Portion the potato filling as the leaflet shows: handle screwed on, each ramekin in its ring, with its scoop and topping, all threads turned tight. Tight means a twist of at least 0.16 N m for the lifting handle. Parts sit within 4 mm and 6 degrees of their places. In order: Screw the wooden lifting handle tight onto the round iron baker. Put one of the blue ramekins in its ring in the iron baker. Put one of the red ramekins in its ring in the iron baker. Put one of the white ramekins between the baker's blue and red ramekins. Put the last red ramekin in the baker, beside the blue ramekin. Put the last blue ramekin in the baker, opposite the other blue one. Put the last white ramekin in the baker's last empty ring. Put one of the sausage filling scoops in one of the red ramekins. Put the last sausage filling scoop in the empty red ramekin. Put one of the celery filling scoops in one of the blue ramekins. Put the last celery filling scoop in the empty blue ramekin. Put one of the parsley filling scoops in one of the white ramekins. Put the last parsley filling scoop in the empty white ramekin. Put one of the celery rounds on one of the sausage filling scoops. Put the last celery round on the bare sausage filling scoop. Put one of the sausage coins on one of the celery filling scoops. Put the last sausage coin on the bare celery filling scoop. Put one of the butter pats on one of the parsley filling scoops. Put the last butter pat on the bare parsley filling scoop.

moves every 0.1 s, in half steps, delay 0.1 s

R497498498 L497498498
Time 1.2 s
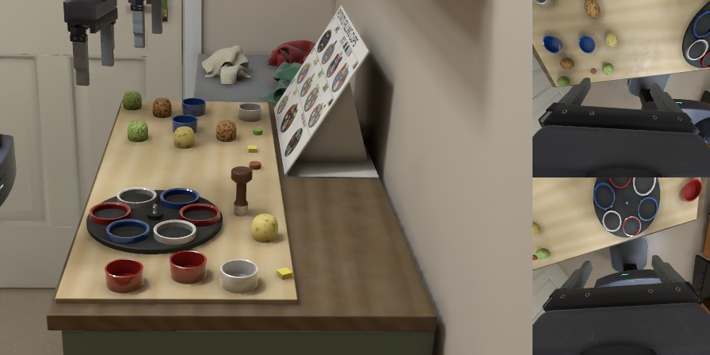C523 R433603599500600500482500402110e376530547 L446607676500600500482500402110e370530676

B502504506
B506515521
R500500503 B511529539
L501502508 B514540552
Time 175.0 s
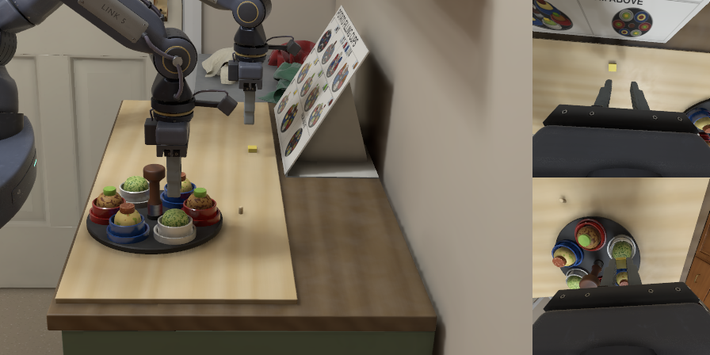C523 R468644571500600500503500400018e407537556 L499647673500600500502500400033e428557687

R497500500500500500500 L505508514
L501506506
hold
R500498500
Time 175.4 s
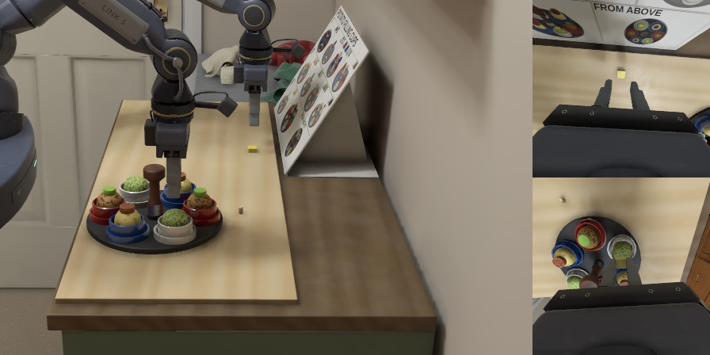C523 R468644571500600500502500400018e407537556 L500650677500600500502500400033e429559689

hold
hold
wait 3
R497500498
hold
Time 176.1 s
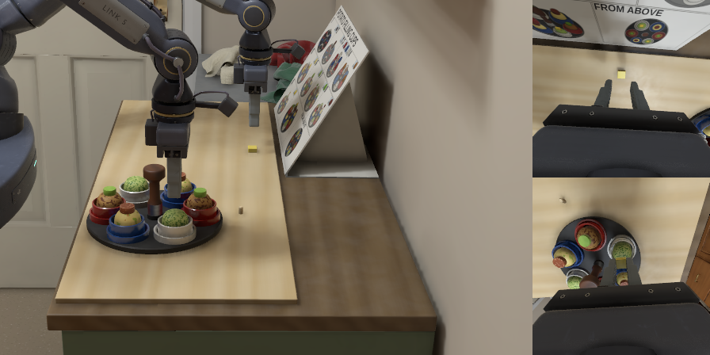C523 R468644571500600500502500400018e407537556 L500650677500600500502500400033e429559689

hold
hold
R499514502 L497524498500498500497e508514506
R498528499 L494546498
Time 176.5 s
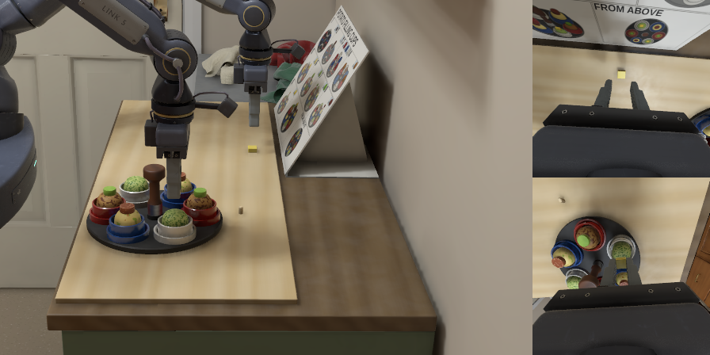C523 R468644571500600500502500400018e407537556 L500650677500600500502500400033e429559689

R498532499 L494556498500496500500
R498522499 L497546500500494500500
R497512500 L497538500500494500500
R497506500 L497528500
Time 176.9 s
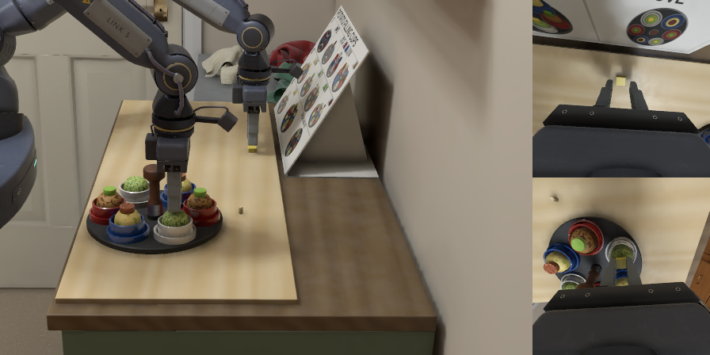C523 R468650571500600500502500400018e411539557 L500661676500600500506500400030e432564689

L497518500
R498502499 L499508502
L500502500
L498500499
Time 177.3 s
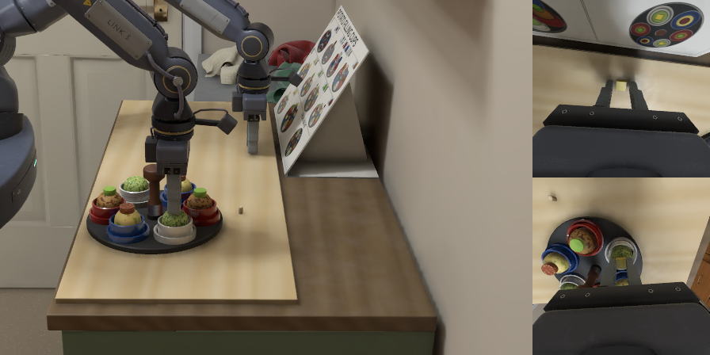C523 R468651571500600500502500400018e411539557 L500665676500600500507500400030e434566689

L498500499500498500500
R499498502 L497498500
hold
hold
hold
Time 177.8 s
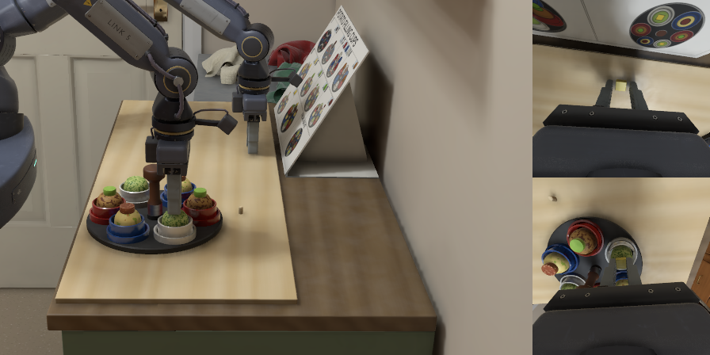C523 R468651571500600500502500400018e412539557 L500665676500600500507500400030e434566689

R498498499500500500510 L498498499500500500497
hold
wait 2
L497500500498500499497
hold
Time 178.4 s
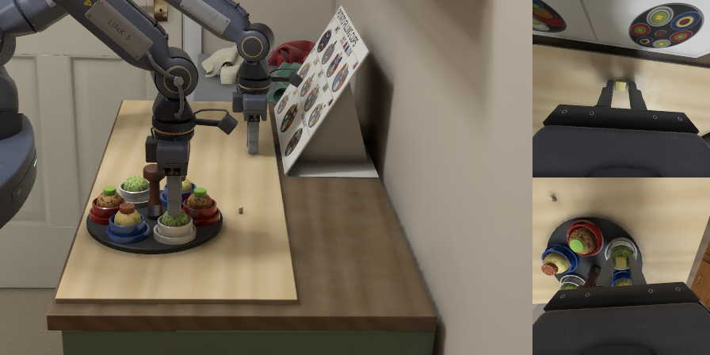C523 R468651571500600500502500400028e412539557 L500665676500600500507500400027e434566689

L497498500500500500497
hold
L499498502501500498497
hold
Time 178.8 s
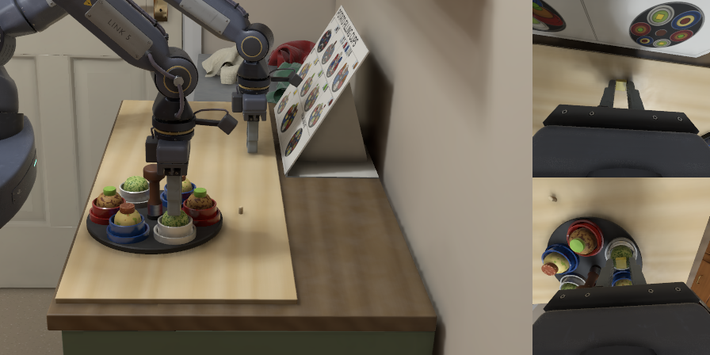C523 R468651571500600500502500400028e412539557 L500665676500600500507500400021e434566689

L497498500500500500497
L498498499
R498488499 L496490495
R500466497 L490474490
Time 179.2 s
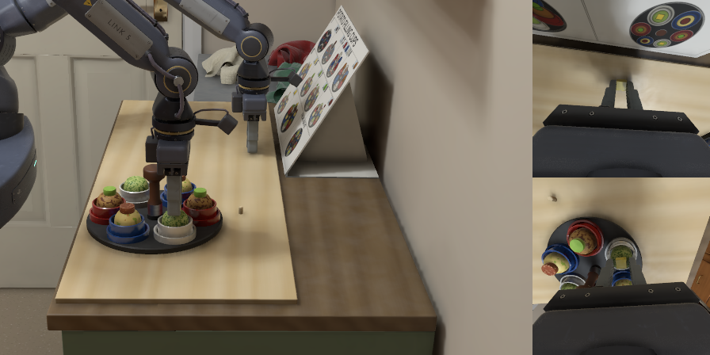C523 R468651571500600500502500400028e412539557 L500665676500600500507500400018e434566689

R510454480 L478462473
R526460452 L462462451500502500500
R541472430500498500500 L448466430
R543486427 L441468419
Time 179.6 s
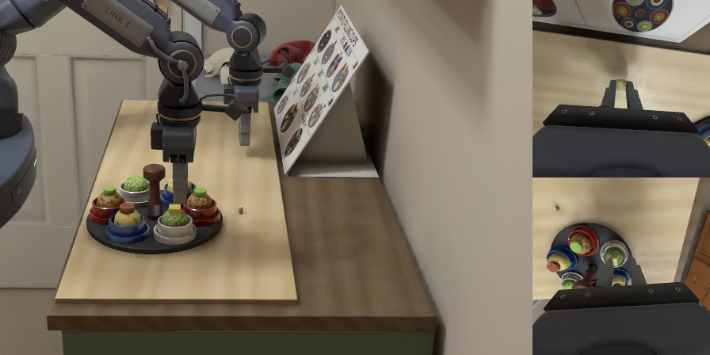C523 R472643564500600500502500400028e409538555 L494658669500600500507500400018e430560687

R532496442 L439470418500502500500
R522498461 L436470419
R511498479 L436472419
R503498492 L438476417500502500500
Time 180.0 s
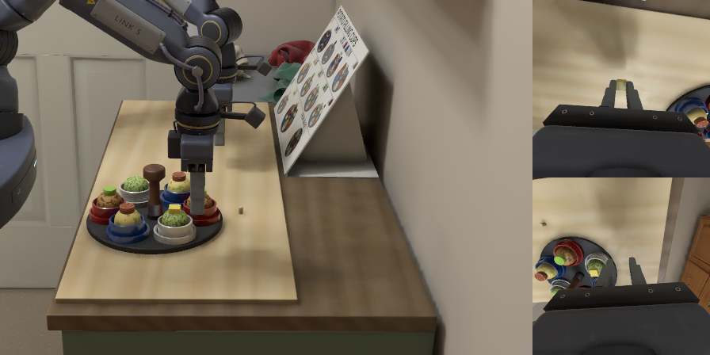C523 R479642553500600500503500400028e412541551 L481652651500600500506500400018e423550680

L438478417
L436476416499502502500
L436478416499502502500
L438480417
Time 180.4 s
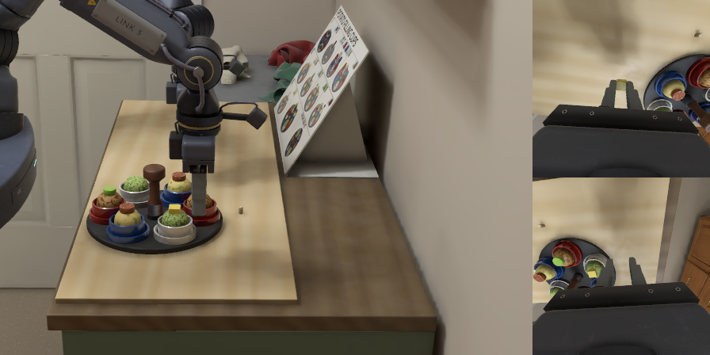C523 R479642552500600500503500400028e412541551 L468647633500600500504500400018e417544672

L434482415500502500500
L434484415
L441488422500502500500
L448492430
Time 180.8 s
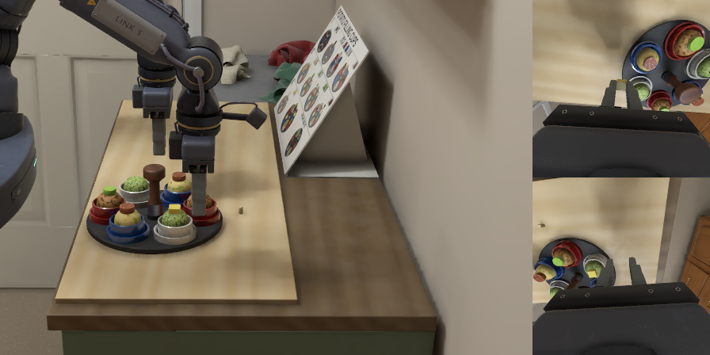C523 R479642552500600500503500400028e412541551 L455644615500600501503501400018e412541664

L459498448
L473502467499502502500
L483504482
L490504493
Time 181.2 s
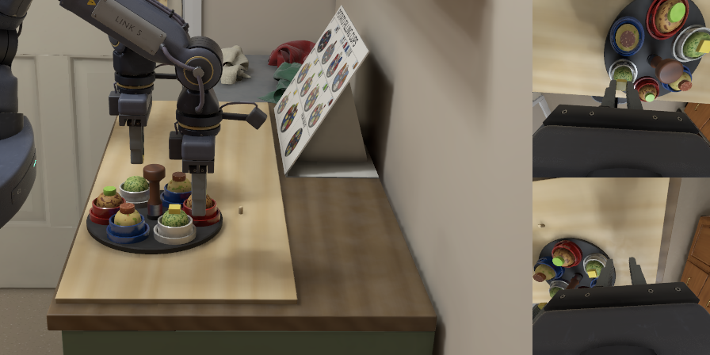C523 R479642552500600500503500400028e412541551 L448644605500600501502501400018e409540657

L496502499
L497500500
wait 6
R499498504 L499500504
hold
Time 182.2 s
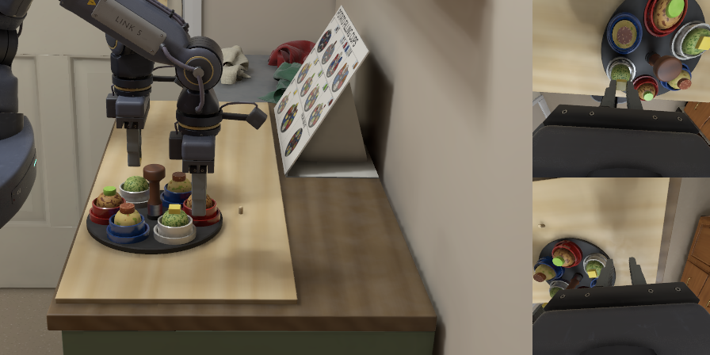C523 R479642552500600500503500400028e412541551 L447644604500600500502500400018e410541656

hold
hold
L497514500
L497528500
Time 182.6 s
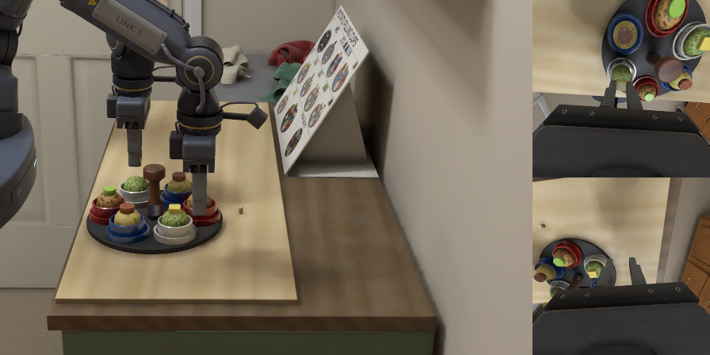C523 R479642552500600500503500400028e413541551 L447645604500600500502500400018e410541656

L499530502
L499520502
L496512502
L496506502
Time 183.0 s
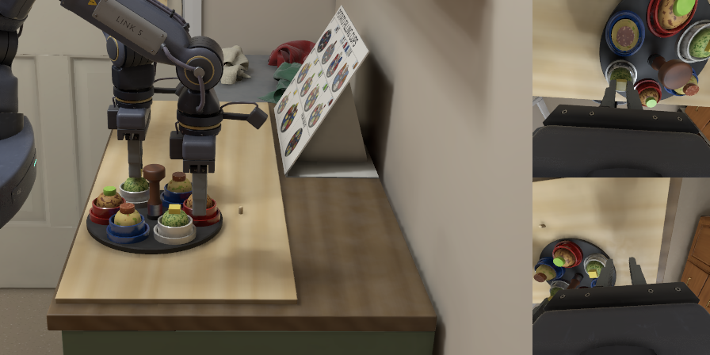C523 R479642552500600500503500400028e413541551 L447650604500600500502500400018e412543654

L499504502
hold
hold
hold
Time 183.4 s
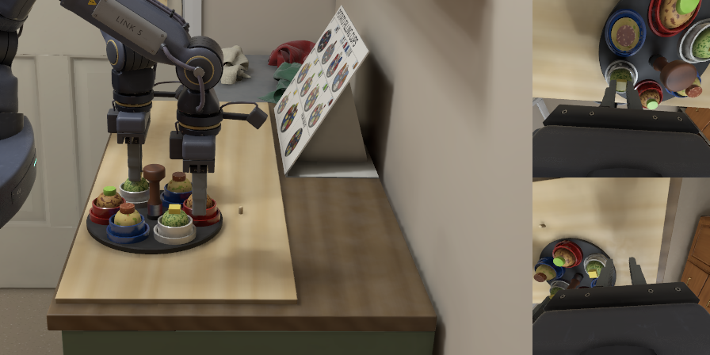C523 R479642552500600500503500400028e412541551 L447651604500600500502500400018e412543653

hold
L496498502498500499510
hold
hold
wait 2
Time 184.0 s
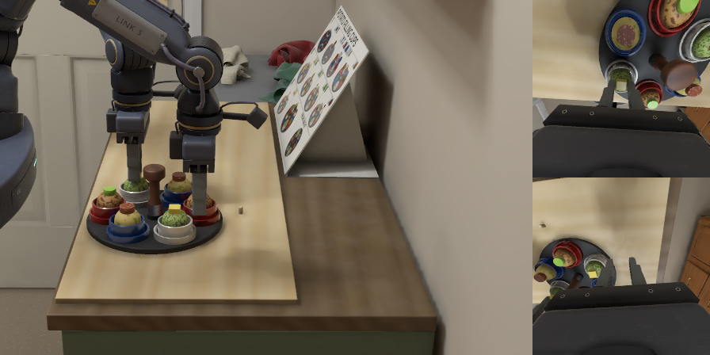C523 R479642552500600500503500400028e413541551 L447651604500600500502500400028e412543654

hold
R490490493 L499488502
R480476477 L498470503e495494514
R468462460 L489454511e485482526
R456450449 L473446529e470470540
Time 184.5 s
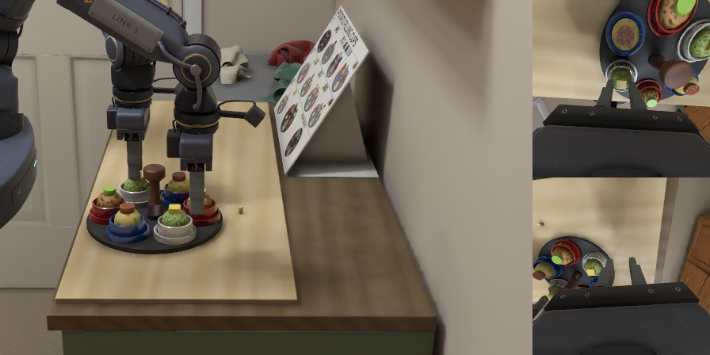C523 R478640550500600500503500400028e410540550 L447649604500600500502500400028e411542655

R453446446 L456446544e457462550
R458452450 L445448556
R470466464 L441452561
R480476477 L439454564
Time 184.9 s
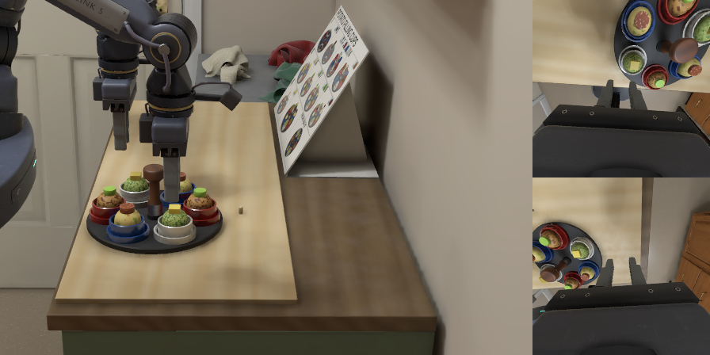C523 R469630539500600500503500400028e399536546 L439638612500600500502500400028e402534665

R487486487 L442458559
L448464551
L460474540
R499498502 L474484528
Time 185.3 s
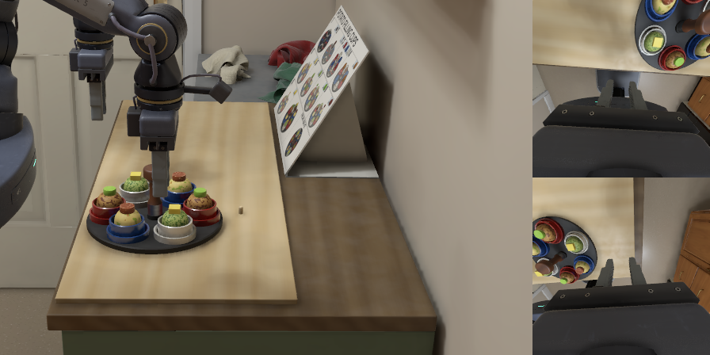C523 R466627535500600500503500400028e396534545 L428629624500600499502499400028e389529679

L485492516
hold
L496498502
R499498502
